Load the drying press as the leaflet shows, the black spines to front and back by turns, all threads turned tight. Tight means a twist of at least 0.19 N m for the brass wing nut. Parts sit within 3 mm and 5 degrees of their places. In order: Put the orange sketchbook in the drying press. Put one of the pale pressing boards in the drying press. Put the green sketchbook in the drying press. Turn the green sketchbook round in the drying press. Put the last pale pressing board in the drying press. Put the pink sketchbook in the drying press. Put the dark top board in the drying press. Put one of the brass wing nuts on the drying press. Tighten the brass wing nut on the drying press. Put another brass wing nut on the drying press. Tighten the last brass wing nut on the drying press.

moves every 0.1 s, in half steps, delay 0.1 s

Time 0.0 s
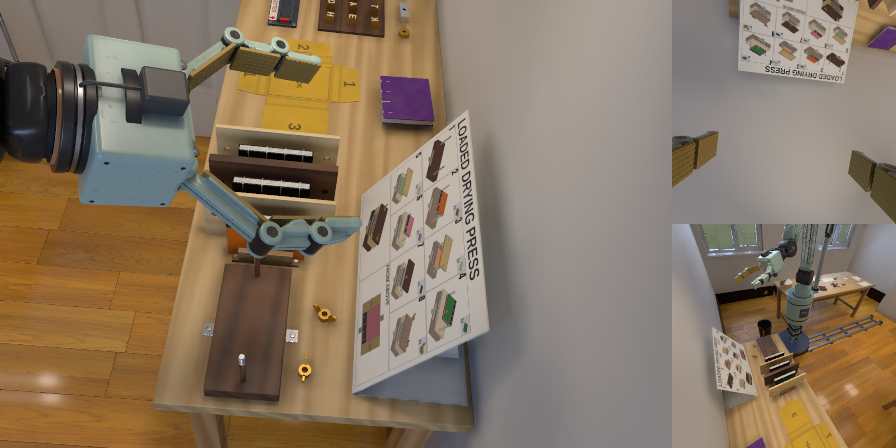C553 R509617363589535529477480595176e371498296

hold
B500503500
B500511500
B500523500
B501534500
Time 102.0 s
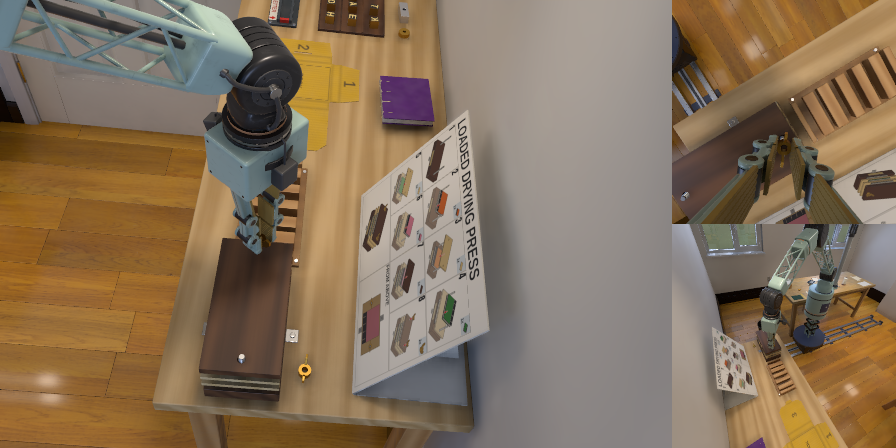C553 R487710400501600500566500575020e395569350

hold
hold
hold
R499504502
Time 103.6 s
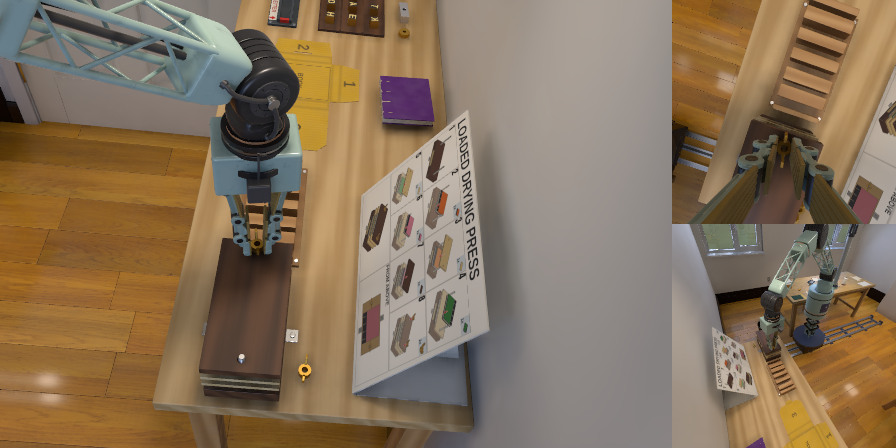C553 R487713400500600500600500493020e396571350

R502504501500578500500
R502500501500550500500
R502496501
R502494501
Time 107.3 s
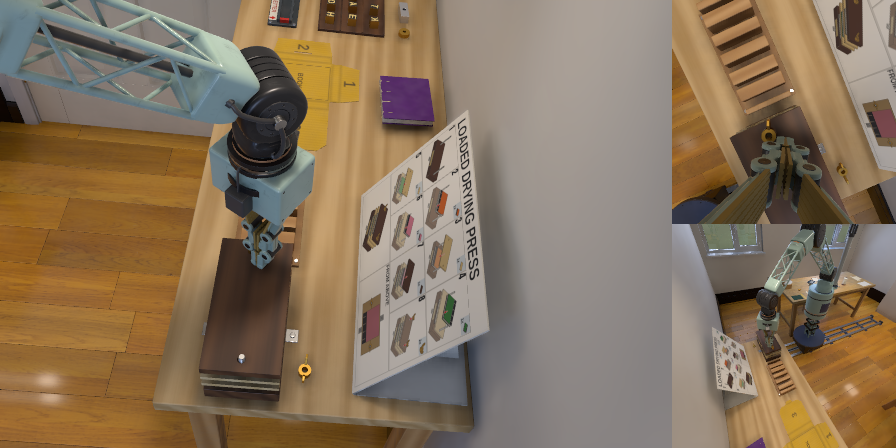C553 R486713392501600501580500440000e396568345

R450502523497510501500
R464500539499510502500
R483500546499512502500
R507500549499512502500
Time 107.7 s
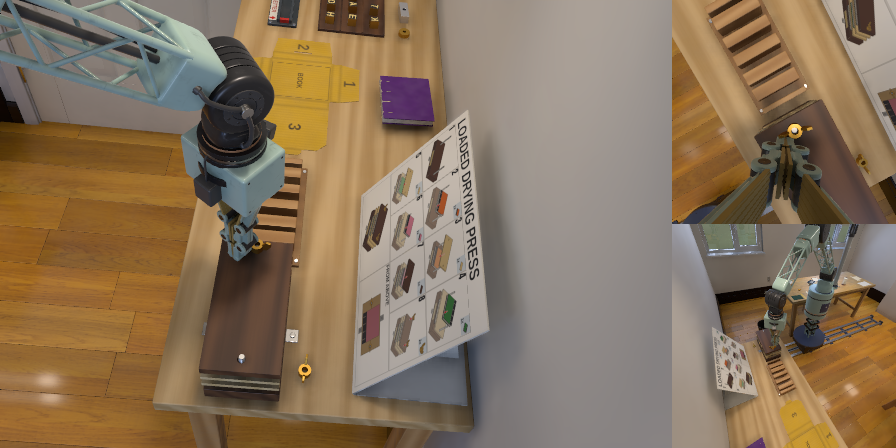C553 R479713399501600500576499434000e392566349

R528502549499512502500
R540504537501510503500
R547502527502510501500
R548500507501512498500
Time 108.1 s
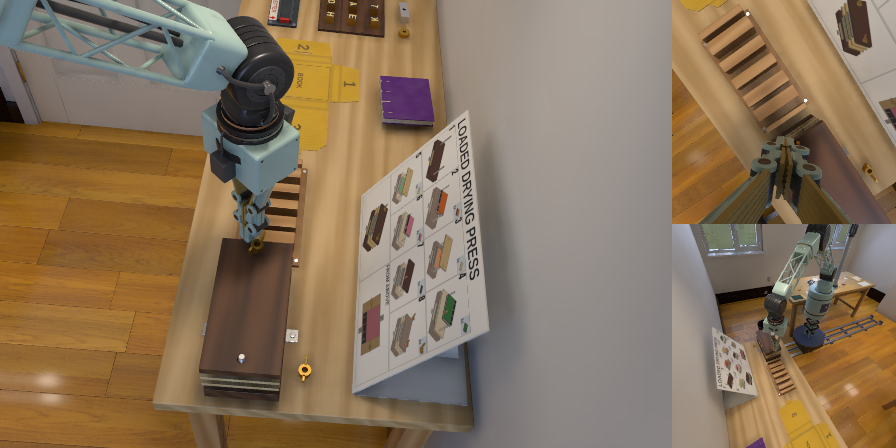C553 R486713407499600499570500428000e396575354

R545502481501512498500
R537502460503512499500
R526502450503512499500
R503502450501510498500
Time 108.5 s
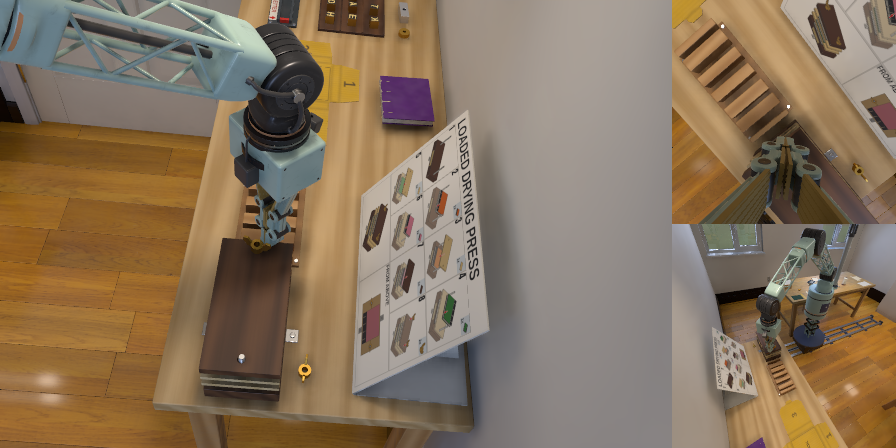C553 R494714400499600500562501421000e401579350

R476500456499510497500
R457498463499512497500
R449498468498512499500
R449498487499512502500
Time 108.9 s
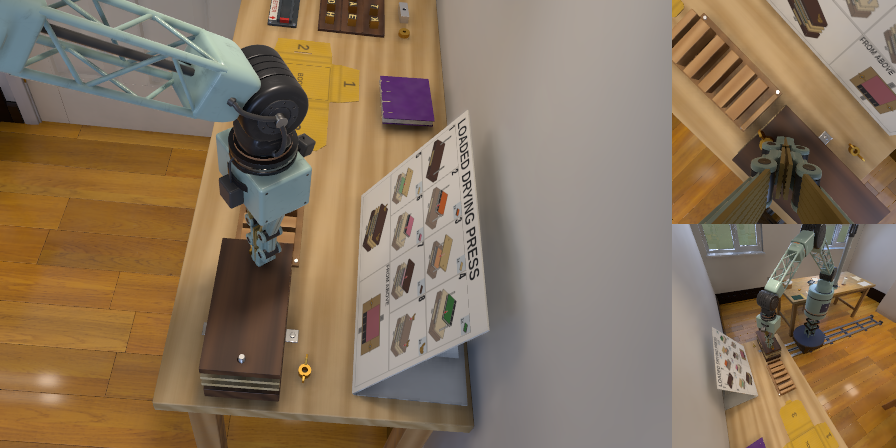C553 R485714392501600500555500416000e396568346

R456500517499512502500
R464500541498510503500
R471502553498510503500
R482502543499508502500
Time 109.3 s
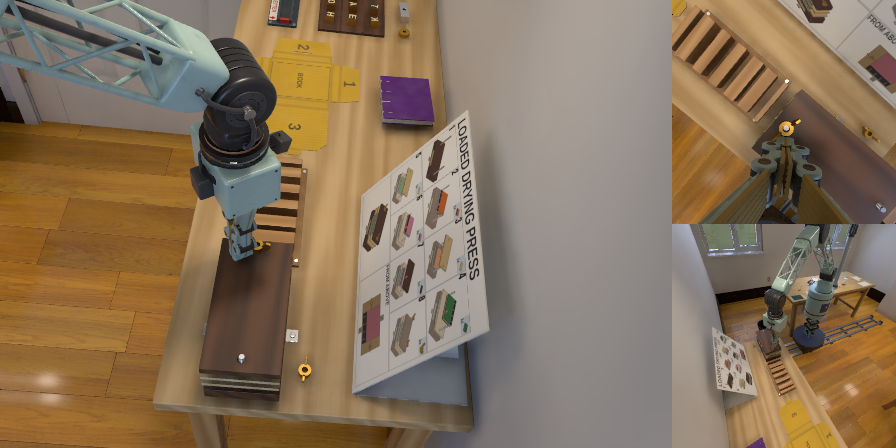C553 R479714399500600500548500412000e392566350

R493500522
hold
hold
R520500513502506501500
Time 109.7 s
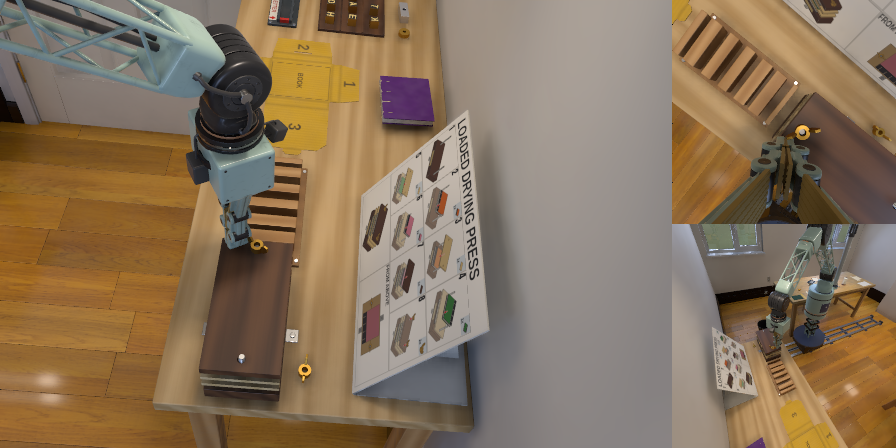C553 R478714402500600500547500412000e392567351

R541500526500510500500
R555502530500512500500
R554502522501512498500
R549502500501512498500
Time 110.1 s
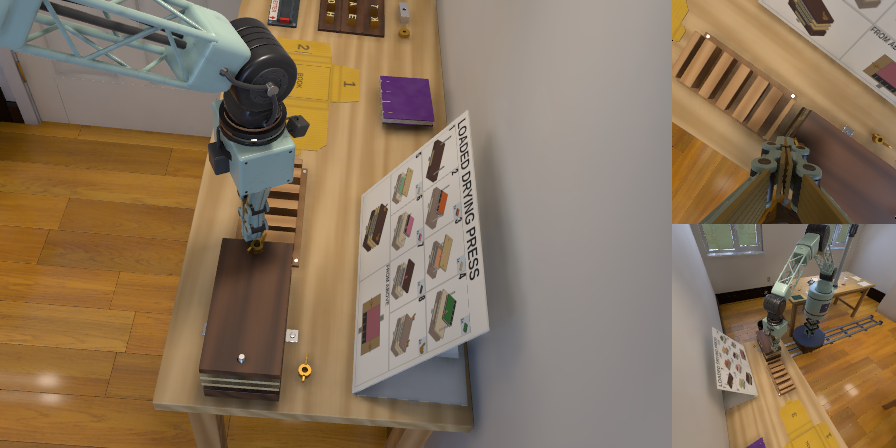C553 R487714407499600499539500408000e397576354

R541502476501512498500
R530502455502512497500
R521502445502512497500
R495500452501512498500
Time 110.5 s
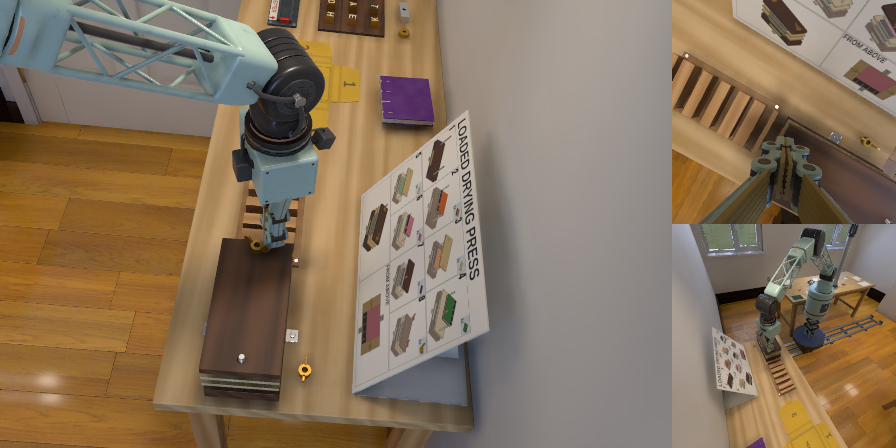C553 R494714399500600500531500405000e401578350

R471500463500512500500
R455498474498510499500
R447498483498510499500
R447498502499512502500
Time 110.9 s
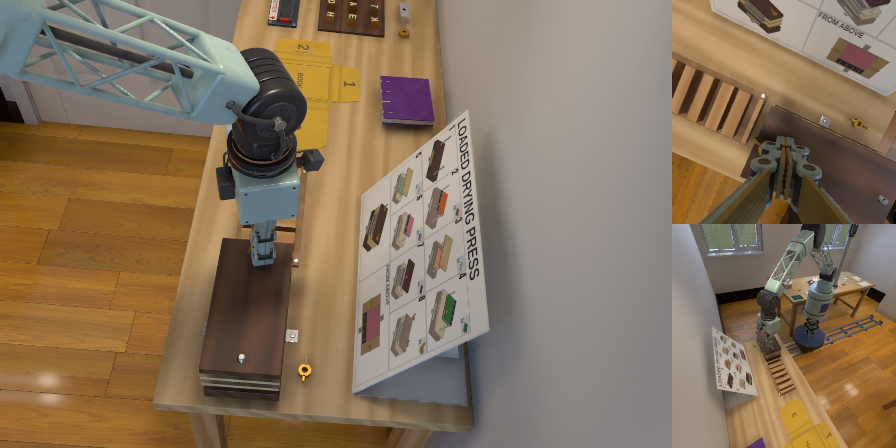C553 R486714393501600501523501403000e396568346

R453500518498512503500
R469500537498510503500
R486500553499510502500
R505502553499512502500
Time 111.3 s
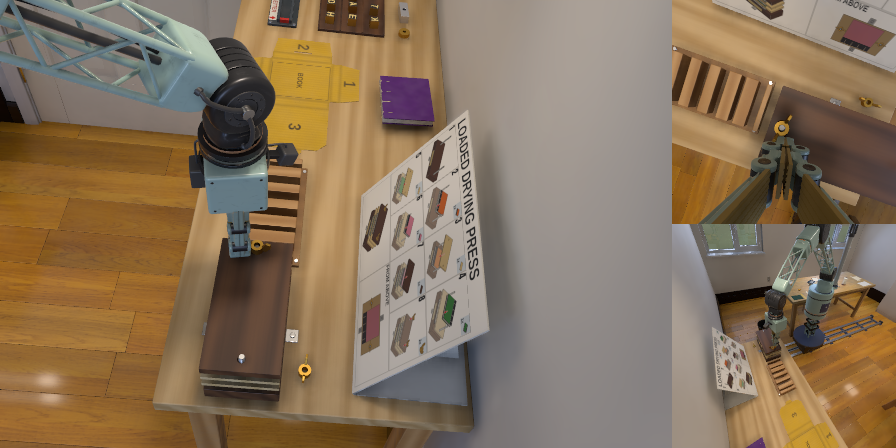C553 R479714400500600500514500401000e392566350

R522502544499512502500
R541502526500512500500
R552502511502512501500
R558500498503510499500
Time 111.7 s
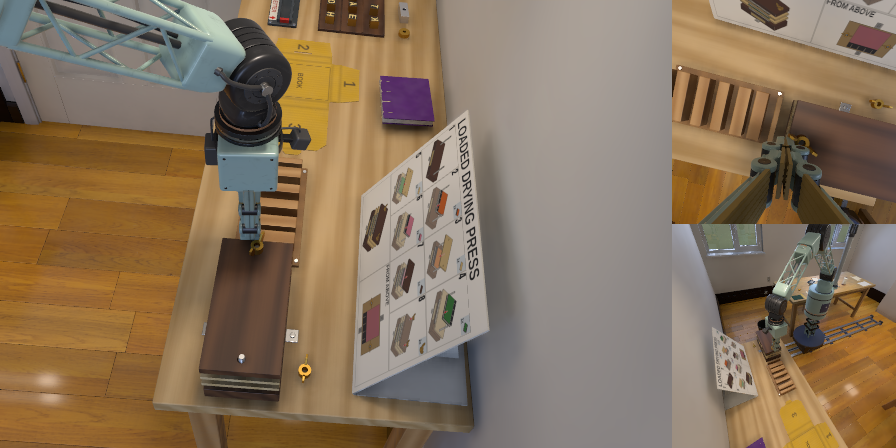C553 R486714406499600499505499400000e397575354

R553502486501510498500
R535502467501512498500
R513504449501512498500
R496500443501512498500
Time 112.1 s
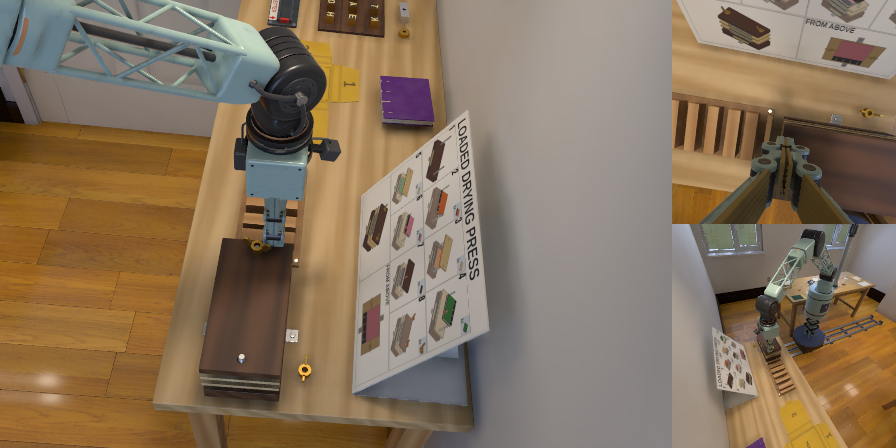C553 R494715400499600500496499400000e401579350

R483498449501512498500
R465500469501512498500
R453496489500510500500
R465490504497506501500
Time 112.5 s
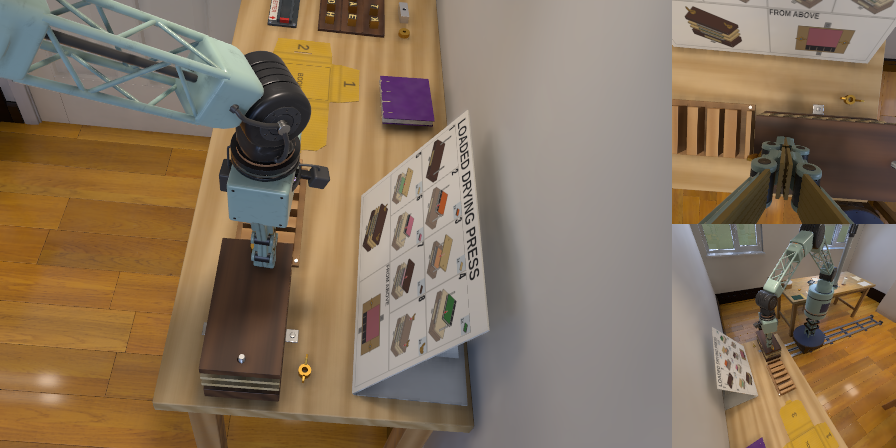C553 R488714393501600501487501401000e397569346

R486480503
R499474502
R502474501499500502540
R500480507499500502540
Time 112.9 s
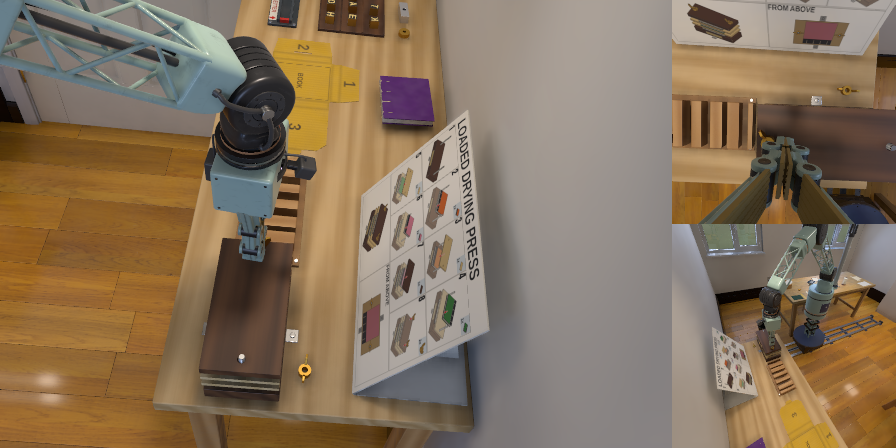C553 R486709394500600500486500401001e395566346

R503488514499500502540
R504494519500500500540
R503498521500498500534
R502502523
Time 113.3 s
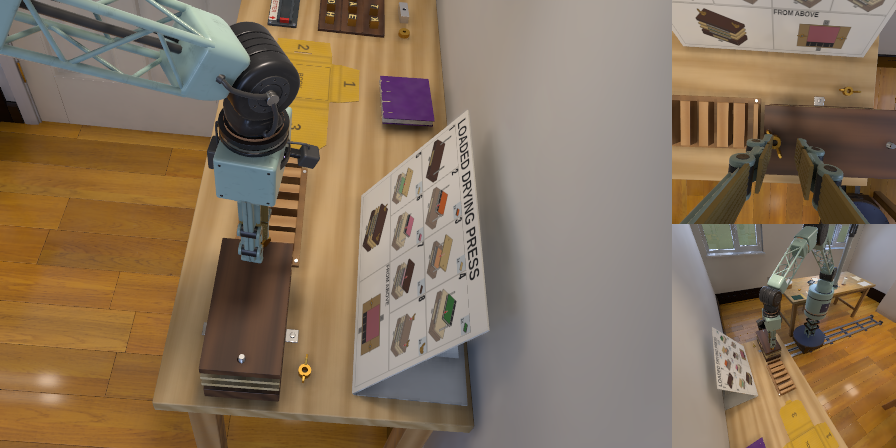C553 R486708397500600500487500401049e395568348

R502508520
R501518510
R501524503
R500528500
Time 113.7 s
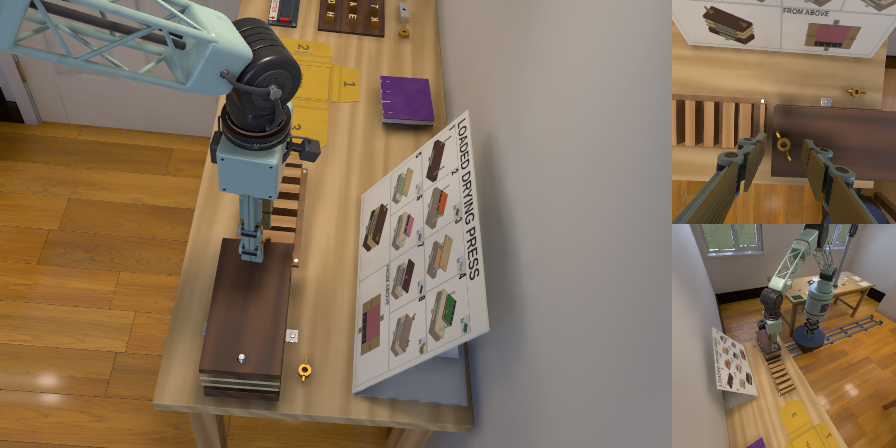C553 R487711400500600499487499401055e396571350

R500524500
R500514500
hold
hold
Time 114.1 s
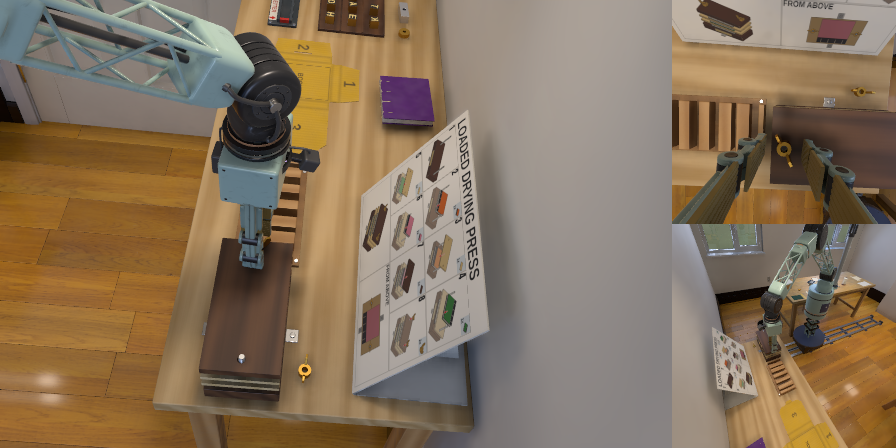C553 R487714400500600500487500401055e397572350

R500500500500500500460
R500500500
hold
hold
hold
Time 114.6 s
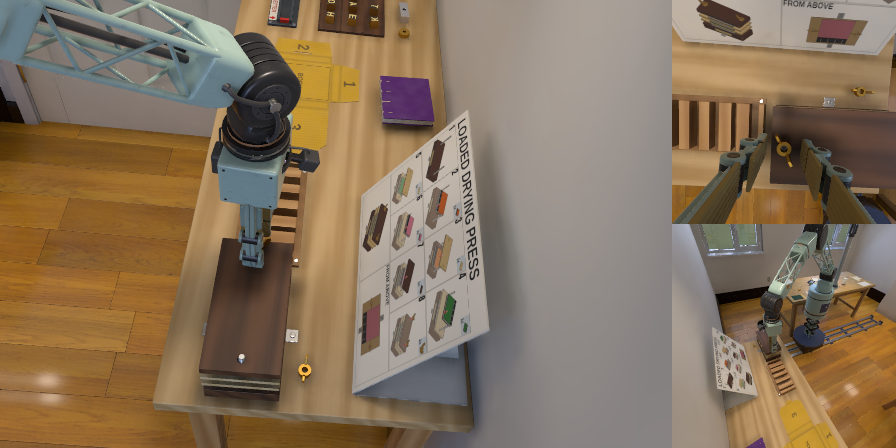C553 R487714400500600500487500401037e397572350

hold
hold
hold
R500500500500506500494
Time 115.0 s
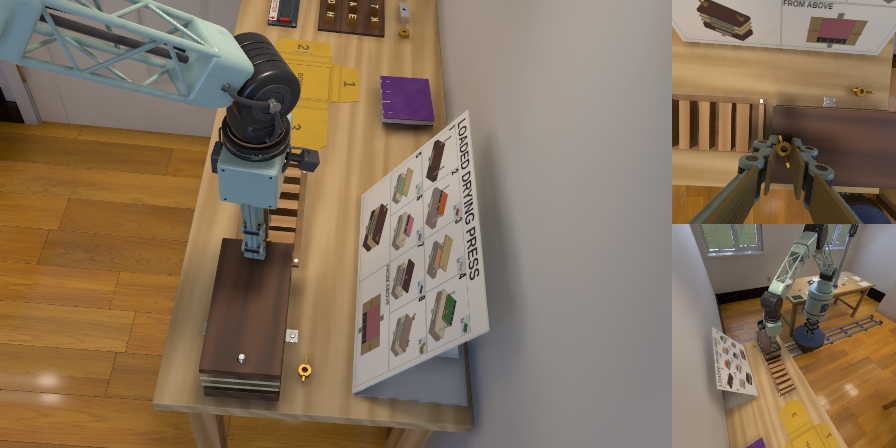C553 R486714400500600500487500401019e397572350

R500500500500532500500
R500500500500558500500
R500500500500570500500
R500500500500568500500
